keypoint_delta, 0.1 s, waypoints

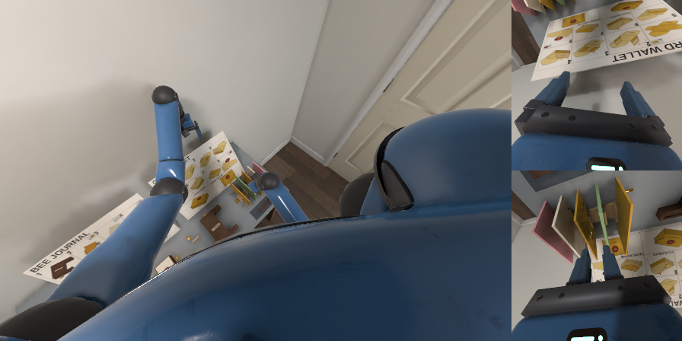R -14 781 338, -29 88 37, -75 2 -66, 24. L -300 614 476, 0 100 0, -93 0 -37, 94. Base. Camera 951, 0 89 46, 100 0 0

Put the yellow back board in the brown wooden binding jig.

R463517467482488513486489509 L500500501 B500500500
